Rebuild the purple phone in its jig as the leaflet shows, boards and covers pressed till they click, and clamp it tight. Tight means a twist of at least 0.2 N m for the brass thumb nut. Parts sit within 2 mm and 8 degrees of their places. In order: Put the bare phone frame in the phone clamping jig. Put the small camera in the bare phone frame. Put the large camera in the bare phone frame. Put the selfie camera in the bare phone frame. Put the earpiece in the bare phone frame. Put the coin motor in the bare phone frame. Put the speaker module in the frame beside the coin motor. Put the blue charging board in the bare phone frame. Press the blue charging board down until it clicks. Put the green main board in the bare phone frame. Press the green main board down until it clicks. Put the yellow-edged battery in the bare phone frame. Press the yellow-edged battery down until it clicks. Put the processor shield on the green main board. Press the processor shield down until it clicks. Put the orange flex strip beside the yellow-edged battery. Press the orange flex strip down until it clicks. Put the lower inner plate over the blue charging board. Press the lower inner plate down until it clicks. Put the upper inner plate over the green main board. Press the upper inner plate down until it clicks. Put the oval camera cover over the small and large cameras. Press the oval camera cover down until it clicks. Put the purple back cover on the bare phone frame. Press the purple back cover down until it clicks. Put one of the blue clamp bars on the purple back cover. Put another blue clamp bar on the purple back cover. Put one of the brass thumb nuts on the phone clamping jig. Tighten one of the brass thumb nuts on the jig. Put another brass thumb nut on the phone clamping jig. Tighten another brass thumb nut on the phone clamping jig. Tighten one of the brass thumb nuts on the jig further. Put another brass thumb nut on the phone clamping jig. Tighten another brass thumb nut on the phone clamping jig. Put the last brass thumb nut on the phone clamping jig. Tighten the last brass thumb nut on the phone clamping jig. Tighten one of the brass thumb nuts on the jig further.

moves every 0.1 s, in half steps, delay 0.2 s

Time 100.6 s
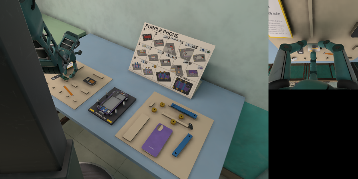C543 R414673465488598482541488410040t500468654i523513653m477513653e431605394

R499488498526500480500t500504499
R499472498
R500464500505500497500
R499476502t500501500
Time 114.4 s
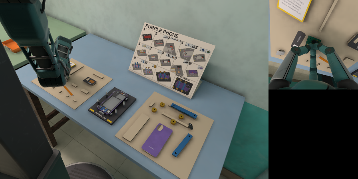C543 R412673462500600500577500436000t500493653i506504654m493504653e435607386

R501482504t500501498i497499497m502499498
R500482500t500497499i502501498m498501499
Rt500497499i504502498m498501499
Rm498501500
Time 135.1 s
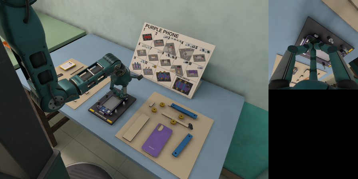C543 R494668424500600500446500416005t500489651i509505651m491505651e439611362

R502506501t500498502i503502502m497502502
R500510500
R498508499t500498501
R497506497
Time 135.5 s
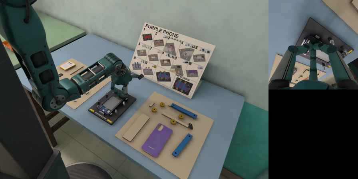C543 R495668424500600500447500415004t500489652i508505651m491505651e439611362

R495506496i502501501
R495506495i503502501
R493506494i503502502
R495504495
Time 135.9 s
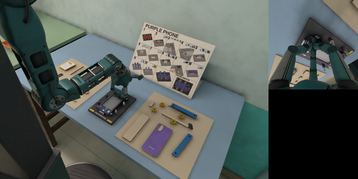C543 R495669424500600500447500415006t500488652i509505651m490506652e439611362

R497506497
R498510499
R500514500i503502502
R500518500
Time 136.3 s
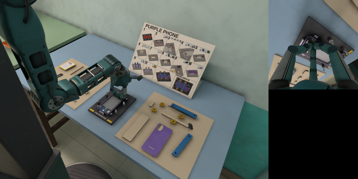C543 R494669423500600500447500415006t500488652i509505652m490506652e438611361

Ri504502502
R498514499t500497501i506503503m497502501
R498504499i507504503
R498490499t500496500m496502501
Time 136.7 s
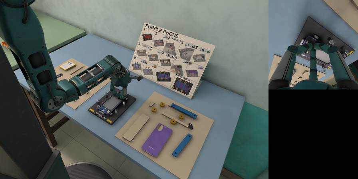C543 R494670423501600500447501415006t500488652i509505651m490506652e438611361

R498472499t500496500i507504503
R500458500t500499500i503502501m499501500
R501468498t500501500i498499499m501500500
Ri497498499
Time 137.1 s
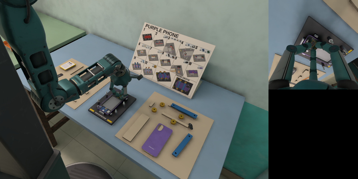C543 R494665423500600500447500415017t500484652i516509654m487508653e438611361

Ri497498499
hold
R499500502
hold
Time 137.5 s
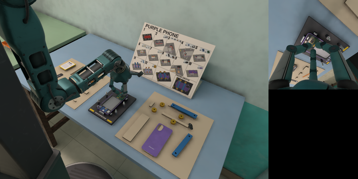C543 R494663423500600500447500415013t500485652i513507653m487507653e438611361

R492496506500494500500t500494500i505503500m495503500
R479488515500484500500t500489500i510506500m490506500
R467486528500468500500t500484500i514508500m486508500
R459490534500448500500t500483500i516509500m484509500
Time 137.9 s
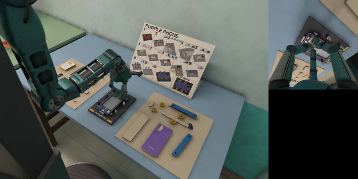C543 R493663424500600500450500413017t500483652i515508653m486508653e439611362

R456496538500434500500t500482500i516509500m484509500
R457500536500430500500t500485500i514508500m486508500
R462500533500430500500
R465500530501430502500
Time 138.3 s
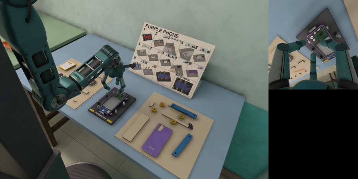C543 R484661431501600499487500401059t500461652i532519653m468519653e440611364

R467500528501430502500
R467500528502432501500
R469500529500432500500
R473500530501430498500
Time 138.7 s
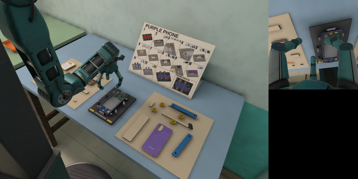C543 R477661437501600500537500407073t500455652i539522653m461522653e444610369

R478500535505430497500
R483500539508432494500
R489500547511434491500
R491500554514434487500
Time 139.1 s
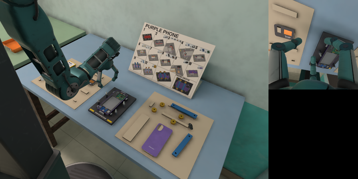C543 R471661444503600503577500437073t500455652i539523653m461522653e448609377

R492500558514434485500
R491502560514434481500
R490502559514436481500
R484504556511436482500
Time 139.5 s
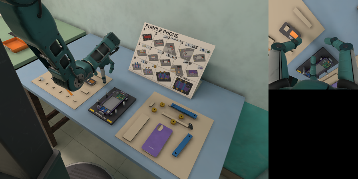C543 R469661455508598515598495480073t500455652i539523653m461522653e451606386

R481504553509434482500
R476504549507434481500
R473504544503434480500
R470504539501432482500
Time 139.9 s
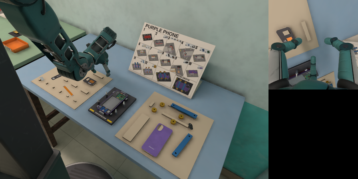C543 R466662467511595528595481526073t500455652i539523653m461522653e452602396

R467504536501432482500
R466504532499434481500
R465504530497434482500
R463504527497434482500
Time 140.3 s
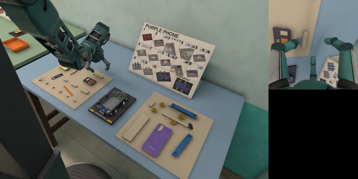C543 R459663476509594534568469567073t500455652i539523653m461522653e449598405

R462502525497432481500
R461502520497434481500
R462500518497434482500
R460500516495434482500
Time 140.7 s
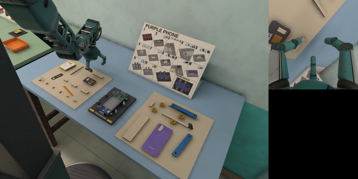C543 R451664481504593536524464590073t500455652i539523653m461522653e444594412

R461498512495434482500
R462498508493434481500
R465496505492434483500
R466496501490434483500
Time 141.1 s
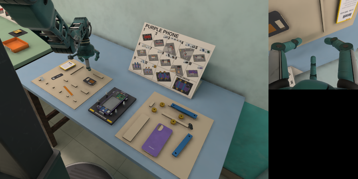C543 R443664484500594533474468591073t500455652i539523653m461522653e438591416

R469496493488434484500
R470496489488434484500
R473496486485434486500
R474496482483434487500
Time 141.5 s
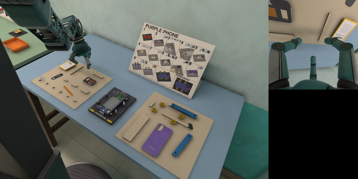C543 R436663483497597525431480569073t500455652i539523653m461522653e432591416

R476494481480434488500
R478496481480434488500
R479496488484434491500
R477498494488434492500
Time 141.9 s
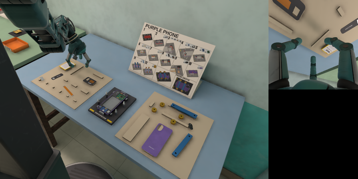C543 R430662479498600509403496524073t500455652i539523653m461522653e428592414

R475498499489432495500
R473500509493430496500
R470500517496432499500
R469500522500432500500
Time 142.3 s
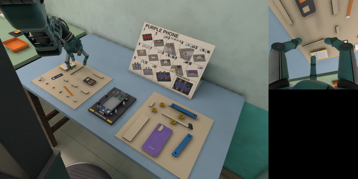C543 R426661478500600501402500482073t500455652i539523653m461522653e425594411

R468500526500430500500
R465500528502430501500
R463500529502430501500
R462500531502432501500
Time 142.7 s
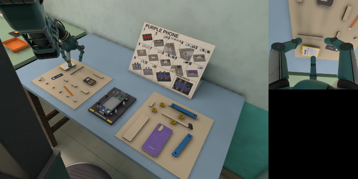C543 R419662483501600499423500436073t500455652i539523653m461522653e424595409

R462500533500436500500
R462500533500442500500
R467500528501452502500
R475500522501464502500
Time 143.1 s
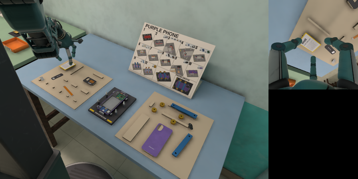C543 R411662489501600499462500408073t500455652i539523653m461522653e423593412

R484500512502478501500
hold
hold
hold
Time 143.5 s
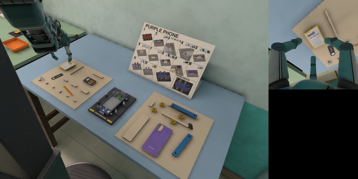C543 R406662493501600500484500401073t500455652i539523653m461522653e422591414

hold
R502534501
R504562501
R504558499
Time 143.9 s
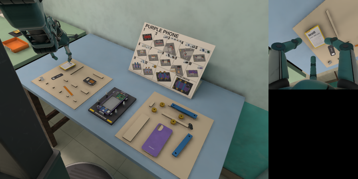C543 R406662493500600501484501401073t500455652i539523653m461522653e422590414

R502532501499500502500
R500516500
R500508500
hold
